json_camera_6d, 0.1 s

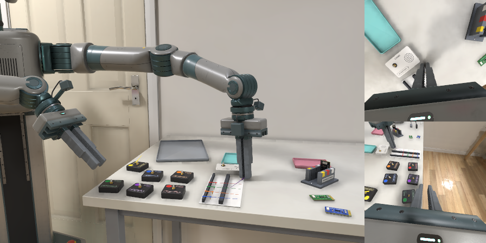R -217 102 748, 70 70 -15, -35 16 -92, 16. L 188 156 879, 7 99 13, 77 3 -64, 6. Camera 324, -2 -98 -17
{"right": {"position": [-0.217, 0.102, 0.748], "rotation": [0.619, -0.701, -0.356, -0.351, 0.159, -0.923], "gripper": 0.016}, "left": {"position": [0.188, 0.156, 0.879], "rotation": [0.633, -0.145, 0.760, 0.771, 0.026, -0.637], "gripper": 0.006}}

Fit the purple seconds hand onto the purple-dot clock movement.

{"right": {"position": [-0.217, 0.102, 0.748], "rotation": [0.618, -0.701, -0.356, -0.351, 0.159, -0.923], "gripper": 0.016}, "left": {"position": [0.188, 0.156, 0.879], "rotation": [0.633, -0.144, 0.760, 0.771, 0.025, -0.637], "gripper": 0.008}}
